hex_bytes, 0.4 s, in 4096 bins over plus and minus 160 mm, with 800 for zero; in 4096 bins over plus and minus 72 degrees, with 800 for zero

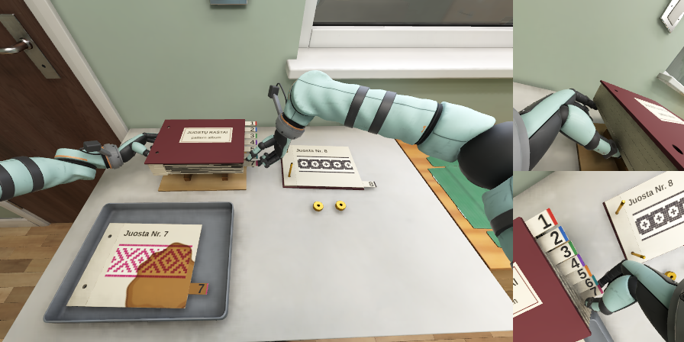R -5 366 339, -85 46 -25, 45 89 13, 7, tips 13 26 105, 13 53 106, 5 37 63. L -249 388 408, 96 28 2, 3 -1 -100, 49, tips 13 2 105, 12 -81 106, 5 -37 62. Base. Head -2 31. Camera 453, 1 77 64, 100 -1 0

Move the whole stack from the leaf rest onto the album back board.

76384A58C813818812F348008008007FB7FC7F28008008009767E0A127F58048088487E57AF8097EE84E8148008007D8800800800800800
